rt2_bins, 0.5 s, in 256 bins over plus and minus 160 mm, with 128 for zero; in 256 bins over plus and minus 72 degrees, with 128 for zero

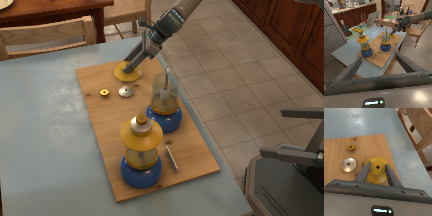R 673 -592 52, 54 -31 -78, -50 -87 0, 54. L 612 69 303, 35 -79 -51, -90 -44 7, 128. Camera 1146 358 929, -39 -57 -73, -85 52 5

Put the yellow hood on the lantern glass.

0 129 132 148 128 128 128 165 128 128 128 128 128 128 0
